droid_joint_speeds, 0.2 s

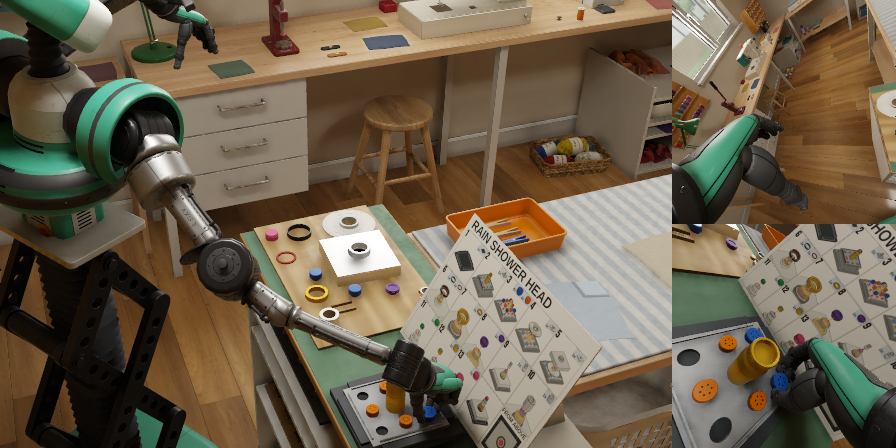R joints -23 53 56 37 87 -68 -84, 138 -773 43, 1 -2 -100, 100 -3 1, 23, tips 16 27 125, 24 65 125, 7 65 125, -10 42 58, -22 42 52. L joints 77 35 -53 117 54 -108 62, 453 88 404, 0 0 -100, -100 0 0, 96, tips 15 12 123, 21 -106 124, 4 -106 125, -13 -107 122, -28 -104 102. Torso joints 389. Base. Camera -844 -1313 1189, 66 50 -56, 61 -80 0

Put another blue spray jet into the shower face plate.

[-0.01, 0.00, 0.00, 0.01, 0.00, 0.00, 0.00, 0.74, 0.002, -0.018, 0.003, 0.001, 0.013, 0.001, 0.000, 0.019, 0.003, 0.000, 0.000, 0.000, 0.000, 0.000, 0.000, 0.00, 0.00, 0.00, 0.00, 0.00, 0.00, 0.00, 0.00, 0.000, 0.000, 0.000, 0.000, 0.000, 0.000, 0.000, 0.000, 0.000, 0.000, 0.000, 0.000, 0.000, 0.000, 0.000, 0.000, 0.000, 0.000, 0.00]
